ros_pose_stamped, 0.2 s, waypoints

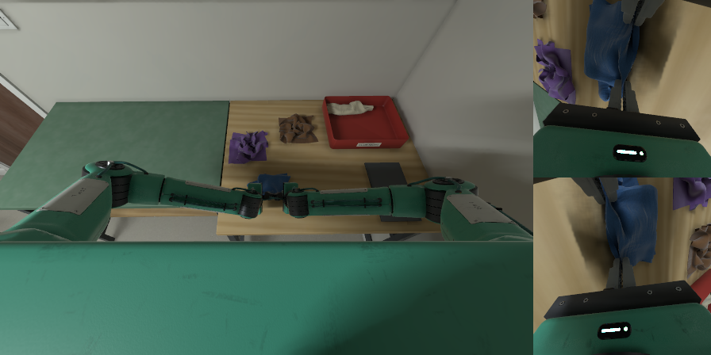R 496 -74 28, 56 14 -82, 83 0 56, 3. L 494 29 27, 55 -13 -82, -83 0 -56, 4. Base. Head 0 60. Camera 122 0 815, 50 0 -87, 0 -100 0
right_pose: {position: {x: 0.4964, y: -0.0744, z: 0.0281}, orientation: {x: 0.660, y: 0.688, z: 0.256, w: 0.160}}
right_gripper: {position: 0.0034}
left_pose: {position: {x: 0.4935, y: 0.0288, z: 0.0275}, orientation: {x: -0.662, y: 0.687, z: -0.249, w: 0.163}}
left_gripper: {position: 0.0045}
base: {forward: 0.0000, left: 0.0000, turn_left: 0.000}
head: {pan: -0.001, tilt: 1.046}

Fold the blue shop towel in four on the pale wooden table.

right_pose: {position: {x: 0.4927, y: -0.0754, z: 0.0240}, orientation: {x: 0.658, y: 0.687, z: 0.258, w: 0.166}}
right_gripper: {position: 0.0000}
left_pose: {position: {x: 0.4889, y: 0.0298, z: 0.0234}, orientation: {x: -0.661, y: 0.686, z: -0.254, w: 0.167}}
left_gripper: {position: 0.0019}
base: {forward: -0.0001, left: 0.0000, turn_left: 0.000}
head: {pan: 0.001, tilt: 1.046}
